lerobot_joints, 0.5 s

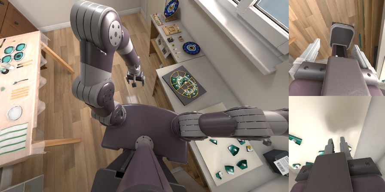R joints 79 48 30 66 -6 35 -114, 134 -655 839, -5 -3 -100, 63 -78 -1, 21. L joints -13 13 20 128 0 20 13, 326 126 965, 0 0 -100, 0 -100 0, 94. Torso joints 737. Base. Camera -4 7 1587, 36 6 -93, 17 -99 0
{"right_j1.pos": 79.5, "right_j2.pos": 48.4, "right_j3.pos": 30.0, "right_j4.pos": 66.1, "right_j5.pos": -5.8, "right_j6.pos": 34.6, "right_j7.pos": -113.7, "right_grip.pos": 22, "left_j1.pos": -13.0, "left_j2.pos": 12.6, "left_j3.pos": 19.6, "left_j4.pos": 128.0, "left_j5.pos": 0.3, "left_j6.pos": 19.8, "left_j7.pos": 12.8, "left_grip.pos": 100, "t1.pos": 737.1, "forward.pos": 0.0, "left.pos": 0.0, "turn_left.pos": 0.0}

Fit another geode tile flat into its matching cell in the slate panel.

{"right_j1.pos": 86.2, "right_j2.pos": 69.2, "right_j3.pos": 16.8, "right_j4.pos": 44.3, "right_j5.pos": -6.2, "right_j6.pos": 48.6, "right_j7.pos": -105.1, "right_grip.pos": 22, "left_j1.pos": -12.9, "left_j2.pos": 12.7, "left_j3.pos": 19.6, "left_j4.pos": 128.0, "left_j5.pos": 0.2, "left_j6.pos": 19.8, "left_j7.pos": 12.7, "left_grip.pos": 100, "t1.pos": 737.2, "forward.pos": 0.0, "left.pos": 0.0, "turn_left.pos": 0.0}
